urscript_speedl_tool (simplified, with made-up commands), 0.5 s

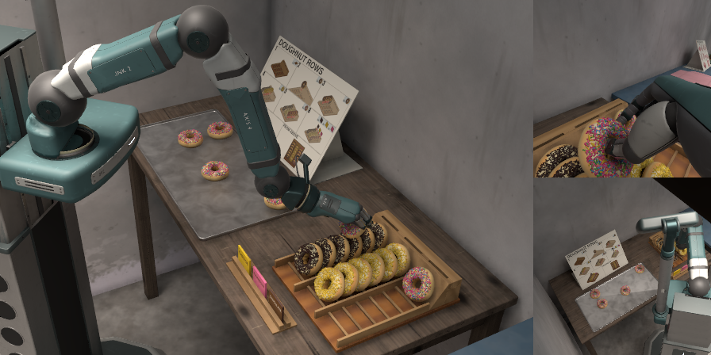R 221 964 1210, 53 76 37, 75 -22 -63, 12, tips 15 27 124, 15 64 125, 7 44 64. Base. Camera 1903, 1 57 82, 100 -1 0

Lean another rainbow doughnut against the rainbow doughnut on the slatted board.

speedl(in_tool([-0.065, 0.208, 0.044, -0.22, 0.19, 0.30]), a=5)
rq_move(255)
set_thumb([0.000, 0.000, 0.000])
set_index([0.000, 0.000, 0.000])
set_middle([0.000, 0.000, 0.000])
set_base([0.000, 0.000, 0.000])
